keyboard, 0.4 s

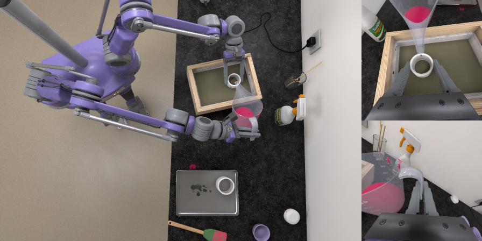R 305 968 76, 93 36 -4, 13 -45 -88, 7. L 246 1070 324, 13 71 -70, -98 0 -19, 59. Camera 1147, 1 99 13, 100 -1 0

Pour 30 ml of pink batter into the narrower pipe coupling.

R> d1 s3 i3 x7 L> a1 z14
